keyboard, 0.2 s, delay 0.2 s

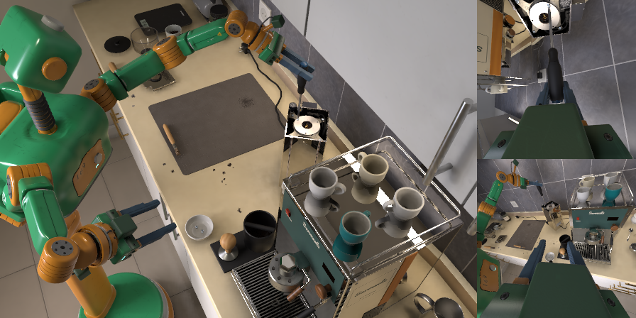R -146 777 484, 55 51 66, 60 30 -74, 44. L 187 838 967, 84 50 -23, 25 2 97, 23. Camera 1262, 0 78 63, 100 0 0

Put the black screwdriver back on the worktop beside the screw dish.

R> a1 L> a1 f3 x23
